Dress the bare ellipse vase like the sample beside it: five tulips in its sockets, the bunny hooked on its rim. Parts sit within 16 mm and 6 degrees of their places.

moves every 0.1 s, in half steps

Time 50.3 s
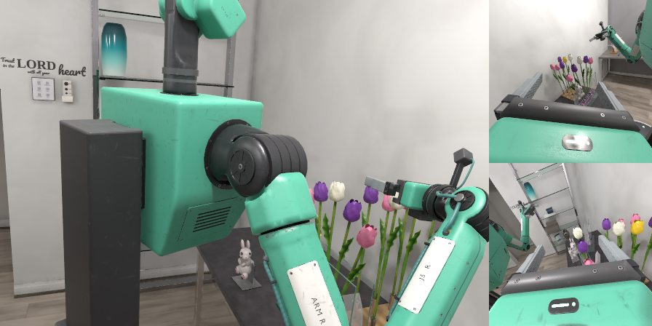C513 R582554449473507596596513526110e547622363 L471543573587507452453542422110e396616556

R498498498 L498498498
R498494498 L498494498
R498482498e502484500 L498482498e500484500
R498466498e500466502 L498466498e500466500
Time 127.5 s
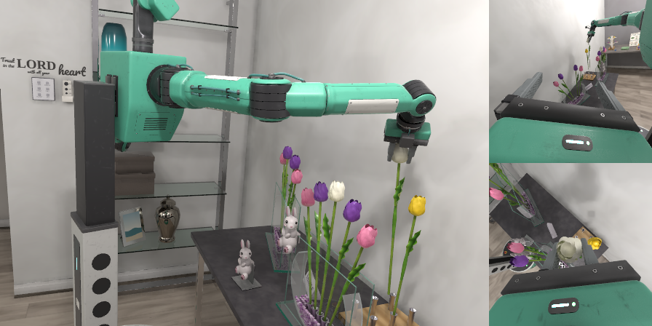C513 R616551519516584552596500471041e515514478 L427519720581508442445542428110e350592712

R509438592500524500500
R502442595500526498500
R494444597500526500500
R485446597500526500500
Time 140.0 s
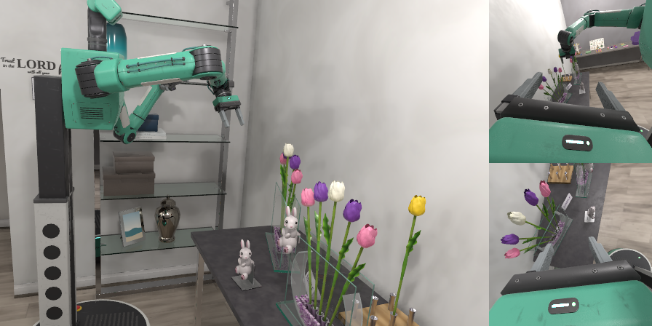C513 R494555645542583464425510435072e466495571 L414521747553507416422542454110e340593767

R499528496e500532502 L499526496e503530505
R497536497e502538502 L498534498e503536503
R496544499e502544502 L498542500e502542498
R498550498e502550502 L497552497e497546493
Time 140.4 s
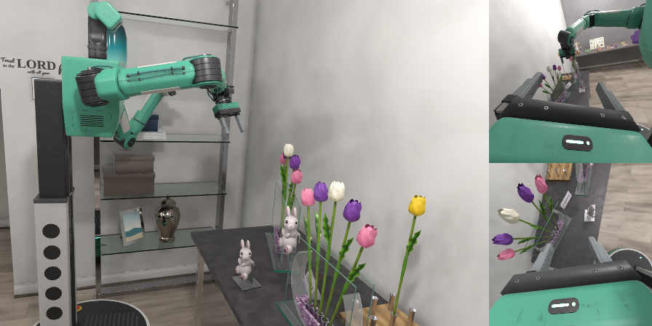C513 R494563644542584465425510435072e466503571 L415528747553507416422542454110e340601767

R498548498e502550502 L497550497e497546495
R499544496e502546502 L499542496e502542500
R497540495e500542502 L499538496e503540503
R497540497e500544502 L497538497e503540503
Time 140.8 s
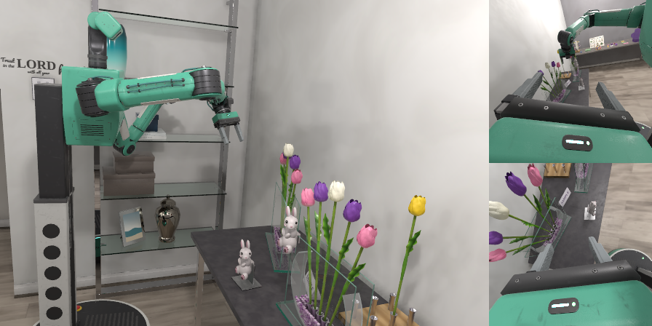C513 R494573644542584465425510435072e466512571 L415538747553507416422542454110e339611767

R497540497e502546502 L497540497e502542502
R498542498e502546502 L498542498e502542500
R499540496e500544502 L499540496e504540501
R498542498e502544502 L499540496e502542500
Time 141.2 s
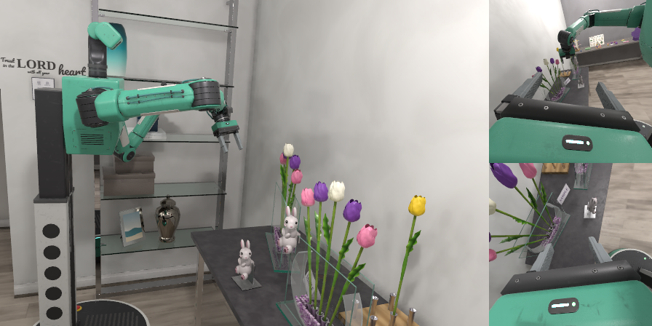C513 R494582644542583464425510435072e466522571 L415548747553507416422542454110e339620767

R498540498e500542502 L497538497e502540502
R498542498e502544502 L497540497e502542500
R497538497e500542502 L498540498e504540501
R497538497e500542502 L499538496e503540503
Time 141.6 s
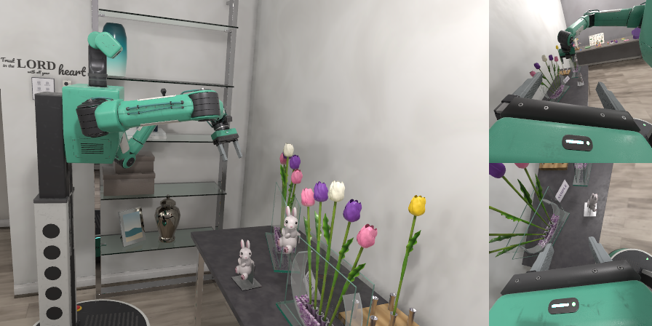C513 R494591644542584465425510435072e466531571 L415557747553507416422542454110e339629766

R499538496e500544502 L498538498e502540502
R499542496e502546502 L497540497e502542500
R498542498e502544502 L497542497e502542500
R498542498e502544502 L499540496e502542500
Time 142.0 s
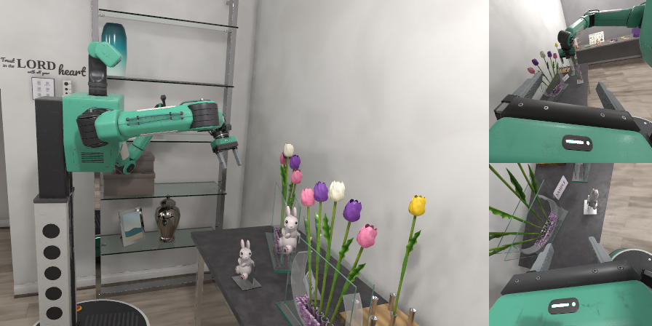C513 R494601644542584465425510435072e466540571 L415566747553507416422542454110e339638766

R498538498e502542502 L498538498e502540502
R498538498e500542502 L498538498e503540503
R498540498e500544502 L497540497e502542502
R497542497e502546502 L497542495e502542500
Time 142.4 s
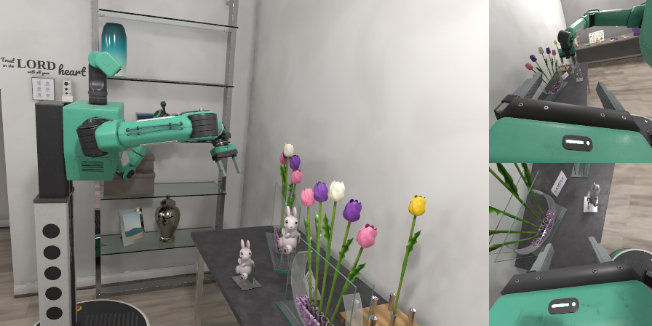C513 R494609644542584465425510435072e466548571 L415575747553507416422542454110e339647767

R497542497e502546502 L499542496e502542500
R498540498e500544502 L498540498e504542501
R499536496e500542502 L498534498e505538505
R498526498e500536500 L498526498e508532510
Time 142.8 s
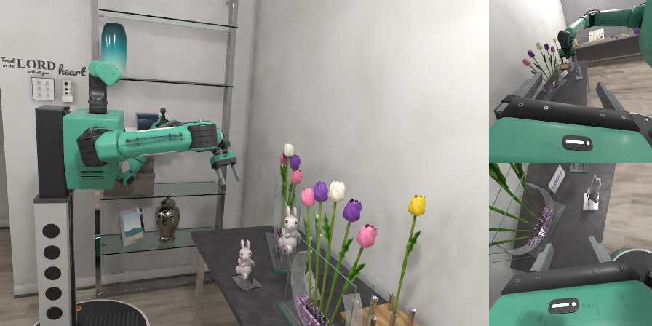C513 R494618644542584464425510435072e466557571 L415583747553507416422542454110e339656767

R498516498e500524502 L498516498e507522508
L497506497
hold
hold
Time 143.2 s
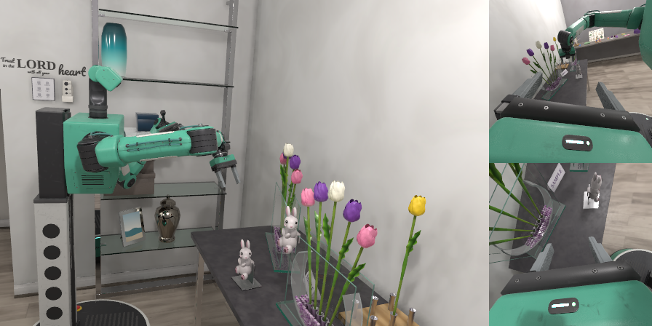C513 R494620644542584465425510435072e466560571 L414585747553507416422542454110e340659768

hold
hold
R503480517500496500504e495470522
R505456534500492500500e491450535
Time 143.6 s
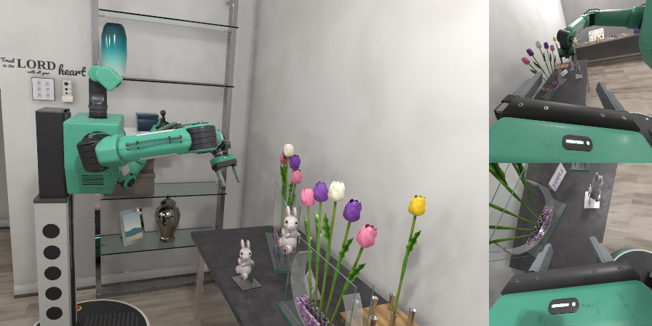C513 R495618647543583465426510434076e466558573 L415586747553507416422542454110e340659768

R506430538498488498500e489450532
R508422522498484498500e487458512
R510426473498480498500e484464462 L499498496
R506440424498478498500
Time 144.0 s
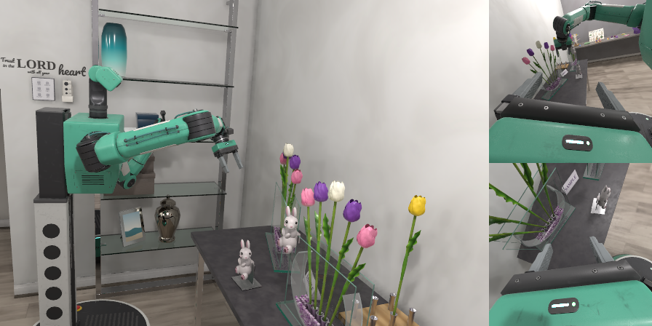C513 R496603647548582469435510425076e462548573 L415586747553507416422541454110e340659768

R504452395498476498500
R501460390498474498500
R500468394497472497500
R500470394497470497500
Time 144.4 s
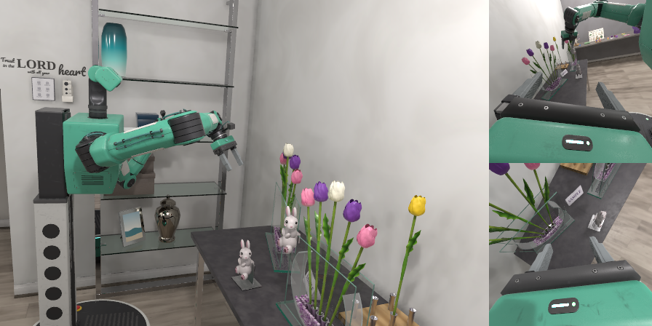C513 R497595625555581478452510413076e455546547 L415586747553507416422542454110e340659768

R501474392496468499500e440514377
R499476389497468497500e432522379
R499482389497468497500e429544383
R501488388497468497500
